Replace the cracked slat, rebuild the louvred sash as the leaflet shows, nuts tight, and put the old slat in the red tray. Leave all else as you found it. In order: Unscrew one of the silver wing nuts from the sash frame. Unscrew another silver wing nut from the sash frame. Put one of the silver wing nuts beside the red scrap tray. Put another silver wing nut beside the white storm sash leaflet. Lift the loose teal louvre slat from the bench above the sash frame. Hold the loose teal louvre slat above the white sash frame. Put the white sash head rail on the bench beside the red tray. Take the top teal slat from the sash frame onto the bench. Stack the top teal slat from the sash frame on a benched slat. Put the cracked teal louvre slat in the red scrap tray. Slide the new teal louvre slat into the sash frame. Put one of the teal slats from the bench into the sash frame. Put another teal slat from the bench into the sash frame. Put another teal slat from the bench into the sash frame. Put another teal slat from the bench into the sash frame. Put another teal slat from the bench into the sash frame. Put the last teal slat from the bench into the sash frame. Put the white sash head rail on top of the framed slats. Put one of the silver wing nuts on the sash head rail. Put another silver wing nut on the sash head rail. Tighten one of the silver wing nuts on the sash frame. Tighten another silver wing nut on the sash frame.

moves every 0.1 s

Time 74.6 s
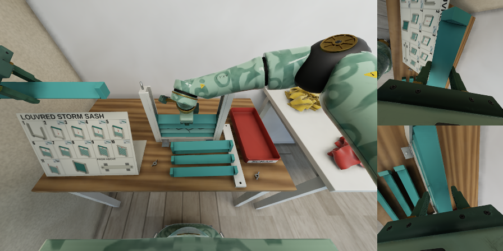C550 R497603350500591542500458591053e561525306 L393553323500591541500459591042e362529241 E500550

hold
hold
R500500500
hold
R500503501
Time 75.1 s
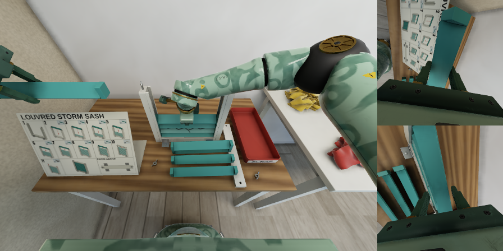C550 R498603350500590543500457590053e561525306 L393553323500591541500459591042e362529241 E500550

R500509504
R500513506
R500514506
R500511505
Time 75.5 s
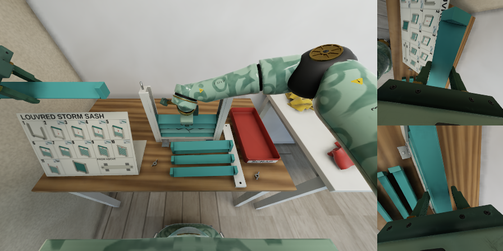C550 R498608352501590543500457590053e559529306 L393553323500591541500459591042e362529241 E500550

hold
hold
hold
R501499499500500500460
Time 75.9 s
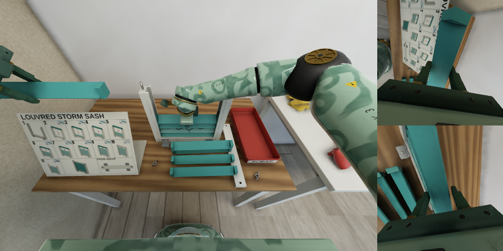C550 R498609353500590543500457590053e559530306 L393553323500591541500459591042e362529241 E500550

R501500499500500500460
R500500500500500500460
R500500500500500500490
R500492500500500500490
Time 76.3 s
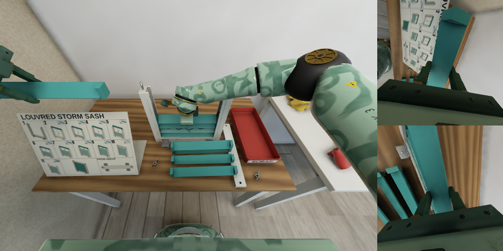C550 R498609353501590543500457590042e559530306 L393553323500591541500459591042e362529241 E500550

R500479499500500500490
R500464499
R500452499
R500445500
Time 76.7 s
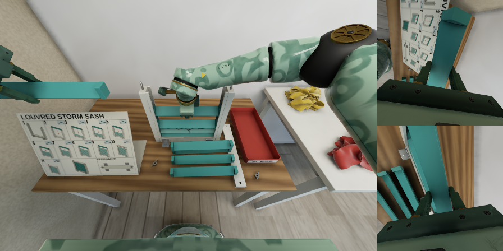C550 R498593353500590543500457590042e561522305 L393553323500591541500459591042e362529241 E500550

R500443500
R500444499500500500500
R500443499
R500444498
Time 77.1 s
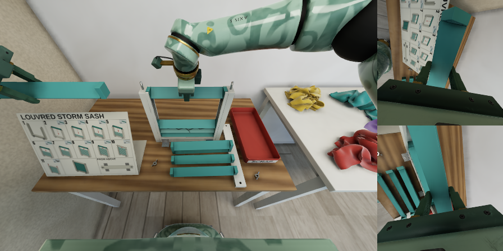C550 R497569353500590543500457590042e563508301 L393553323500591541500459591042e362529241 E500550

R501444495
R501458482
R502480463
R505508456
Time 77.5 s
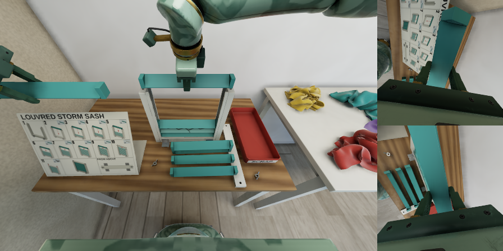C550 R498556342500590543500457590042e565498296 L393553323500591541500459591042e362529241 E500550

R509531463500500499500
R512545473
R514551480499500498500
R514551483
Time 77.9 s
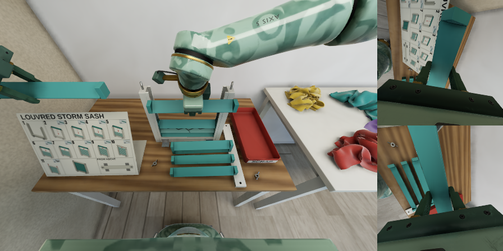C550 R502572333501590543500457590042e570502298 L393553323500591541500459591042e362529241 E500550

R514552483500500499500
R514552483500500499500
R514551484500500498500
R514551484
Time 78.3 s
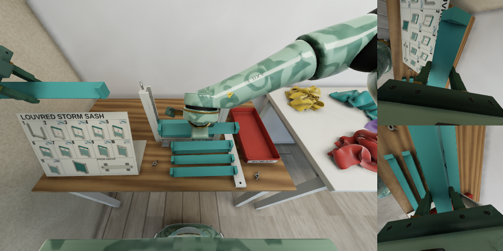C550 R508597325504590543498457590042e571513302 L393553323500591541500459591042e362529241 E500550

R514551483500500499500
R514549484500500499500
R512547486
R509543489500500499500
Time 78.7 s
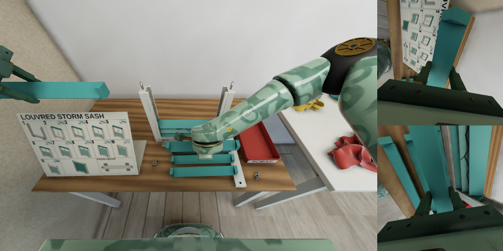C550 R514618319505590543498457590042e570526305 L393553323500591541500459591042e362529241 E500550

R506538493
R503532497
R501527499
R500519499
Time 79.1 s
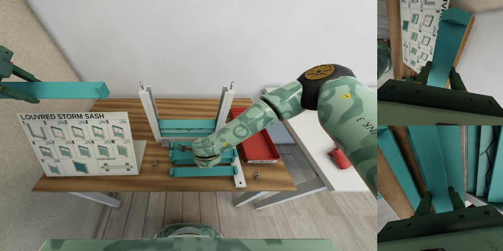C550 R515632318506590543498457590042e567537306 L393553323500591541500459591042e362529241 E500550

R500509499
hold
hold
R501504500499500500500
R501508500498500500511e498503500
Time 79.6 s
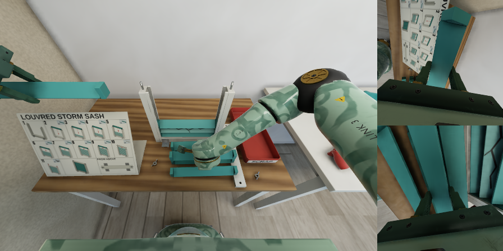C550 R515634318505590543497458591042e567539306 L393553323500591541500459591042e362529241 E500550

R501506499
hold
hold
hold
R500500500
